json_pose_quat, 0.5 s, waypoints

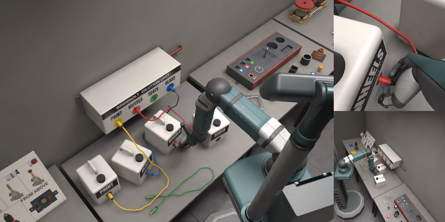R 491 250 41, 13 72 -68, 40 -67 -63, 18, tips 17 24 106, 17 70 107, 6 44 75. Base. Camera -317 564 1469, 58 -18 -79, -30 -95 0
{"arm": {"position": [0.491, 0.250, 0.041], "rotation": [0.374, -0.901, -0.165, -0.142], "gripper": 0.018, "thumb": [0.017, 0.024, 0.106], "index": [0.017, 0.070, 0.107], "middle": [0.006, 0.044, 0.075]}, "base": [0.000, 0.000, 0.000]}

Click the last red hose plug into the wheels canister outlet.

{"arm": {"position": [0.486, 0.224, 0.077], "rotation": [0.371, -0.905, -0.145, -0.151], "gripper": 0.017, "index": [0.017, 0.070, 0.108], "middle": [0.007, 0.044, 0.075]}}
